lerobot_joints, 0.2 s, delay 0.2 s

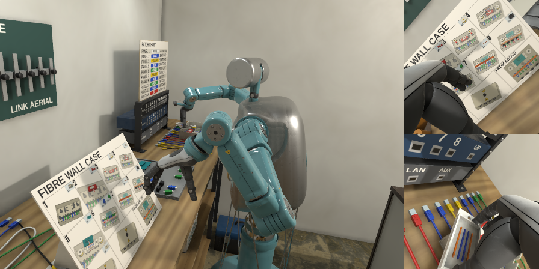R joints 121 68 -111 109 60 -94 105, 521 -443 101, -1 1 -100, 42 -91 -1, 58, tips 15 -2 125, 16 98 126, 6 44 63. L joints -25 55 92 120 90 -107 -5, 272 541 199, 0 0 -100, -100 0 0, 96, tips 15 12 123, 21 -106 124, 4 -106 125. Torso joints 210. Base. Camera 79 1179 574, 18 -94 -30, -97 -22 8
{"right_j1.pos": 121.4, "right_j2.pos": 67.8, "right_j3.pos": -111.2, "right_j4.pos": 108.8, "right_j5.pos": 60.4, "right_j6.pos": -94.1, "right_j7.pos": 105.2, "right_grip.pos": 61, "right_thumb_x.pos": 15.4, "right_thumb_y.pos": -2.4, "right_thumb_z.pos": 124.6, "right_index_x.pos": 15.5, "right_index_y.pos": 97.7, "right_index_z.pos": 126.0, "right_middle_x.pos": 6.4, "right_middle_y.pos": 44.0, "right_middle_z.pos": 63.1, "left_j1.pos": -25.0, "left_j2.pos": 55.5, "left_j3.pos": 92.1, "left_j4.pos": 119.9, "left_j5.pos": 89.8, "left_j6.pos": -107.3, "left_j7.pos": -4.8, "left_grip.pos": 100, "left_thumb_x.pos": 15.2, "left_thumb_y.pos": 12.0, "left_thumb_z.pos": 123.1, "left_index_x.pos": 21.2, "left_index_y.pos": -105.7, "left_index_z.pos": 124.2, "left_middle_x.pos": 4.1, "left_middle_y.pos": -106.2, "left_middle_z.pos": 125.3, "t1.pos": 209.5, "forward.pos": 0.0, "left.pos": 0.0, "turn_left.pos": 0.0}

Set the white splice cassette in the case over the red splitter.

{"right_j1.pos": 119.7, "right_j2.pos": 69.4, "right_j3.pos": -111.0, "right_j4.pos": 95.9, "right_j5.pos": 60.6, "right_j6.pos": -96.6, "right_j7.pos": 107.5, "right_grip.pos": 45, "right_thumb_x.pos": 15.9, "right_thumb_y.pos": 14.0, "right_thumb_z.pos": 125.6, "right_index_x.pos": 15.9, "right_index_y.pos": 83.3, "right_index_z.pos": 128.2, "right_middle_x.pos": 6.4, "right_middle_y.pos": 44.0, "right_middle_z.pos": 63.0, "left_j1.pos": -25.1, "left_j2.pos": 55.1, "left_j3.pos": 91.7, "left_j4.pos": 120.1, "left_j5.pos": 89.5, "left_j6.pos": -106.9, "left_j7.pos": -5.0, "left_grip.pos": 100, "left_thumb_x.pos": 15.2, "left_thumb_y.pos": 12.0, "left_thumb_z.pos": 123.1, "left_index_x.pos": 21.2, "left_index_y.pos": -105.7, "left_index_z.pos": 124.2, "left_middle_x.pos": 4.1, "left_middle_y.pos": -106.2, "left_middle_z.pos": 125.3, "t1.pos": 212.0, "forward.pos": 0.0, "left.pos": 0.0, "turn_left.pos": 0.0}
